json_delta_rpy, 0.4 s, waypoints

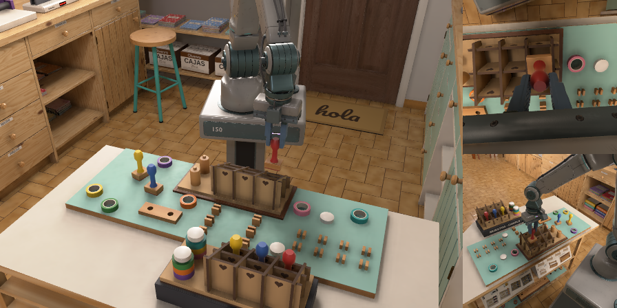R 448 136 991, 0 0 -100, 21 98 0, 25. Base. Camera 1424 162 1592, -83 -12 -55, -14 99 0

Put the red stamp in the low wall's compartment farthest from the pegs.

{"arm": {"position": {"x": 0.1, "y": 0.2, "z": -44.6}, "rotation": {"roll": 0.0, "pitch": 0.1, "yaw": 0.0}, "grip": 0.00}}
